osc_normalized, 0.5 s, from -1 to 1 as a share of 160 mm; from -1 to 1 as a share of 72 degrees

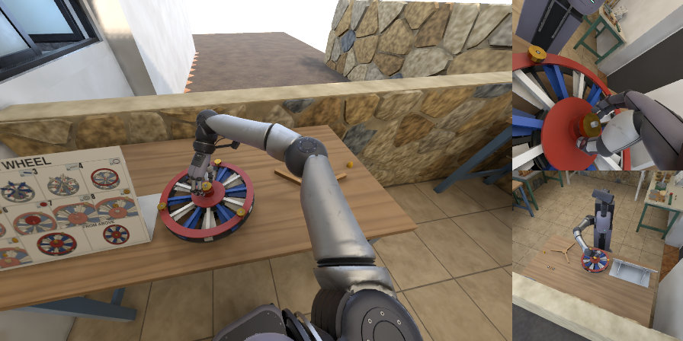R 508 -40 109, 0 1 -100, -67 74 0, 41, tips 13 13 105, 20 66 106, 5 66 105, -8 34 55. Base. Head -26 46. Camera 125 -35 541, 63 -30 -72, -43 -90 0

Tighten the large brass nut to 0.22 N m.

[0.000, 0.000, 0.000, 0.000, 0.000, 0.000, 0.22, -0.001, 0.031, 0.000, 0.000, -0.032, 0.000, 0.000, -0.036, 0.000, 0.000, 0.000, 0.000, 0.000, 0.000, 0.000, 0.000, 0.000]
